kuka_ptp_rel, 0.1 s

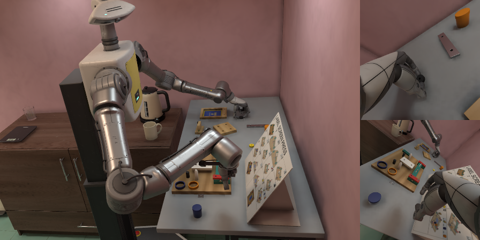R joints 12 63 -24 123 87 -67 -43, 465 -298 151, 0 0 -100, 13 99 0, 17, tips 16 27 122, 17 75 123, 7 47 80, -11 43 71. L joints 15 49 -30 79 32 -41 33, 632 509 4, 0 0 -100, -99 -12 0, 11, tips 17 -31 122, 18 -70 123, 7 -47 80, -11 -43 71. Torso joints 910. Base. Camera 399 -1259 922, -7 89 -45, 99 3 -11

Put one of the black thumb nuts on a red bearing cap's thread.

L: GRIP(0.0)
L: SET_thumb({thumb_x 0.0, thumb_y -2.8, thumb_z -1.2})
L: SET_index({index_x 0.0, index_y 1.0, index_z -1.2})
